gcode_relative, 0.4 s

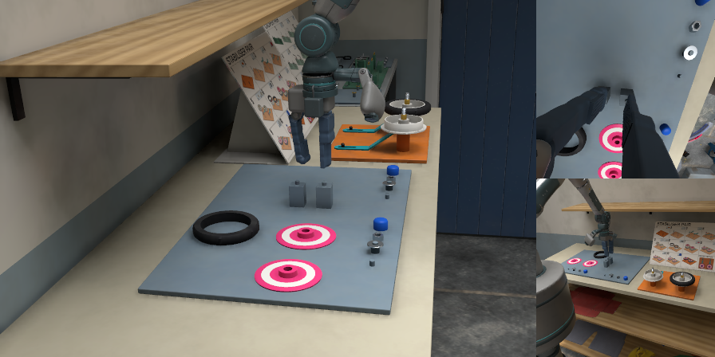R 568 -239 103, -1 1 -100, -85 53 2, 30. Base. Camera 818 1022 536, -10 -93 -34, -99 13 -5

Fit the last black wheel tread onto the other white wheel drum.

G91 G1 X68.8 Y65.7 Z-21.0 A-0.2 B-0.1 C6.1 S29.8
